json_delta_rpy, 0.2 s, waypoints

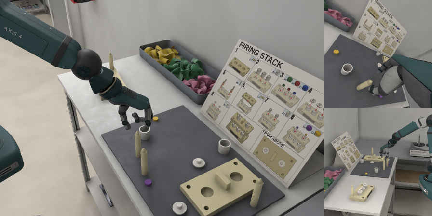R 382 -348 131, 0 0 -100, 66 -75 0, 23, tips 15 21 124, 15 73 125, 6 44 74. Base. Camera -92 -845 688, 62 52 -59, 65 -76 0

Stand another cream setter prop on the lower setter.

{"arm": {"position": {"x": -0.1, "y": -0.1, "z": -4.1}, "rotation": {"roll": -0.1, "pitch": 0.1, "yaw": 0.0}, "grip": 0.23, "thumb": {"thumb_x": 0.0, "thumb_y": 2.5, "thumb_z": 0.0}, "index": {"index_x": -0.1, "index_y": -2.6, "index_z": 0.0}, "middle": {"middle_x": 0.0, "middle_y": 0.0, "middle_z": -0.5}}, "base": {"forward": 0.2, "left": 0.0, "turn_left": 0.0}}
